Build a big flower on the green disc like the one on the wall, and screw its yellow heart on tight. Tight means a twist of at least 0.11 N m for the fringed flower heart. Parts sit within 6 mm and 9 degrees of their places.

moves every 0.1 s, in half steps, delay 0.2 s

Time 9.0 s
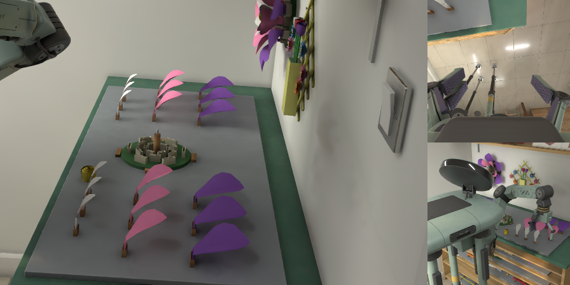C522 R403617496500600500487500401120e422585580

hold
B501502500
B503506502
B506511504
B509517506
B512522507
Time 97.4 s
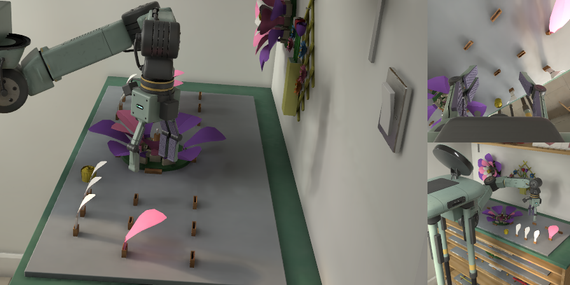C522 R482639552497600503446500416081e470592635

R506512378500438500500
R506508408500452500500
R505504440498470500500
R505502466498484500500
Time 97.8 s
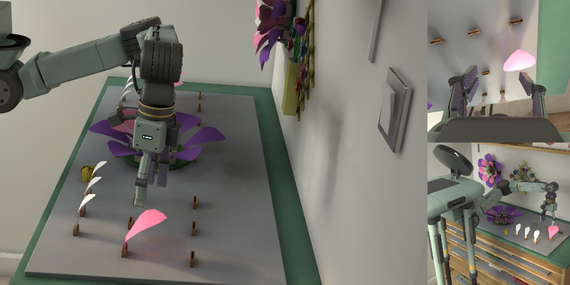C522 R483641527495600501486501401081e471595614

R502502488
R502502498498498498500
hold
hold
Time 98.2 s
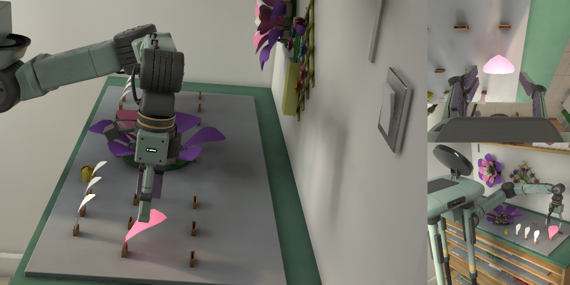C522 R484642518494600500501501400081e469596605

R500518500e502500504
R500536500500500502500
R502538500
R502528500500500500487
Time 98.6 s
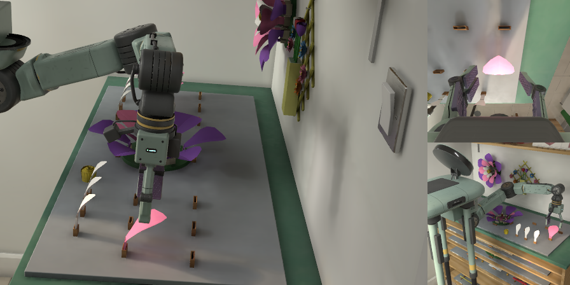C522 R484643518495600500501500400081e470596606

R500512500
hold
R500498500
R500496500
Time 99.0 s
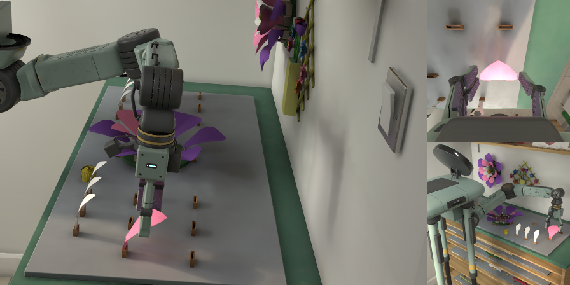C522 R484649518494600500501500400078e471599607

R500494500
hold
hold
R500500500
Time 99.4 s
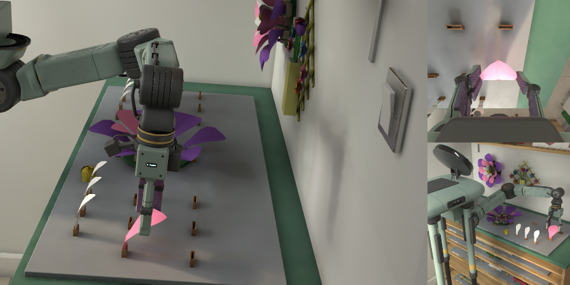C522 R484648518495600500501500400069e471598607

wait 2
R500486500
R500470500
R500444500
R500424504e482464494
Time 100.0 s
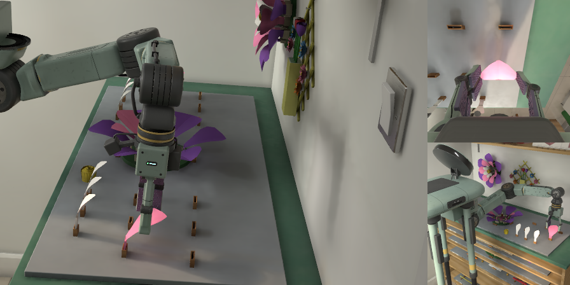C522 R484646518494600500501500400069e470597606

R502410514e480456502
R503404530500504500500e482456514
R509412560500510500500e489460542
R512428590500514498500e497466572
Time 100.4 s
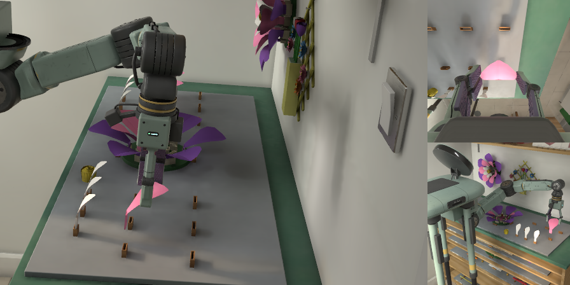C522 R484632519494600499501500400069e467591606

R516450618500516498500e502478604
R515476632500518498500e502490620
R517492642500520498500e499502630
R517500642502522500500e491510628
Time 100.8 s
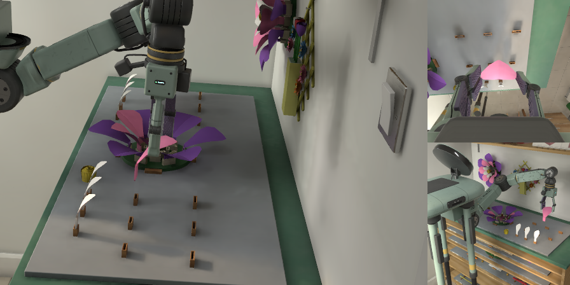C522 R486616537496600499492499400069e466584620

R517502644502522500500e483516624
R517504642500522500500e478522618
R517508644500522498500e474530617
R517518642502520498500e470536609
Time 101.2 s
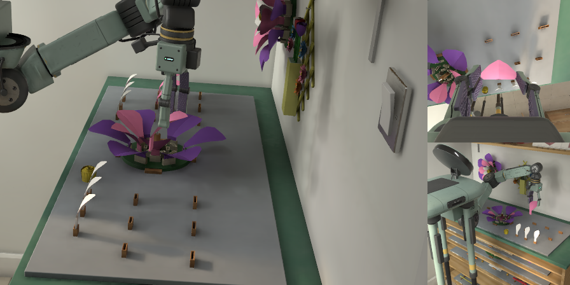C522 R490615567497600500477499403069e464585647

R519534642502520498500e460540609
R517550638500520500500e442530609
R516566620500518500500e442532595
R512574598502516500500e442522577
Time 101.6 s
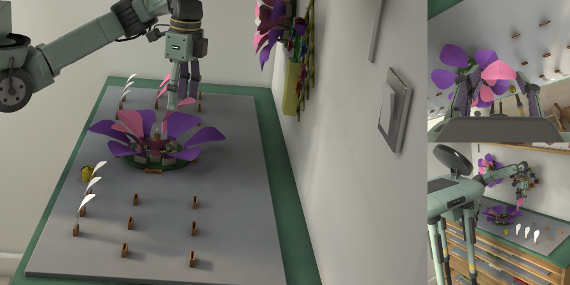C522 R494620600500600499461499408069e454594678

R509572566502510500500e459518551
R503558538500504500500e477520532
R502542516500502500500
R502526506
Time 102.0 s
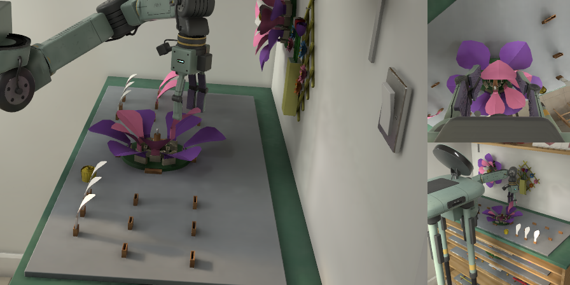C522 R496635619500600499452499412069e445599690

R500512500
hold
hold
hold
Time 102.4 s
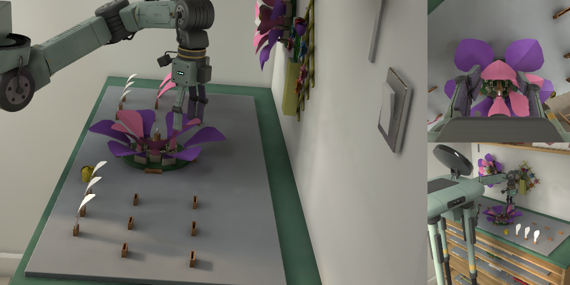C522 R496640620500600499451499413069e445601691

R500500496500500498500
R500502496
R500508498
R500514500502500500500
R502518500
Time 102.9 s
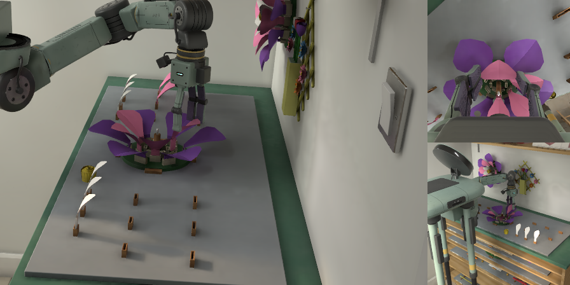C522 R496640620501600499451500413069e445601691

R500520498
R500518498
R500514500
hold
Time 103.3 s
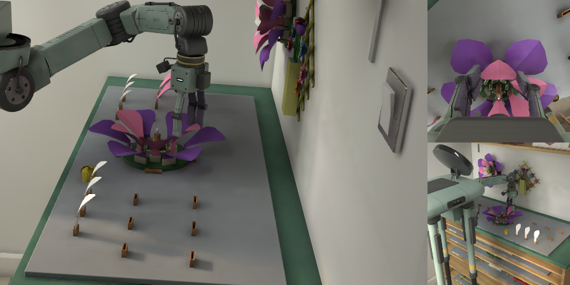C522 R496644620500600500451501413069e445603691

hold
hold
R500500500500500500504
hold
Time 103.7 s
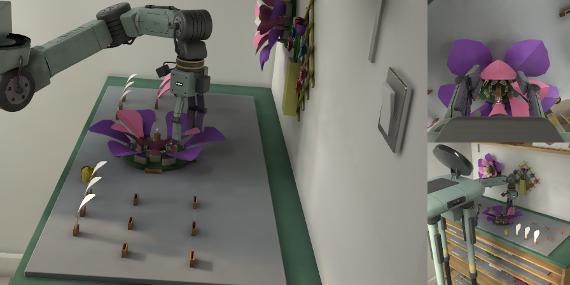C522 R496645620500600500451500413069e445604692

hold
hold
R500494500
R500480500
R500472508
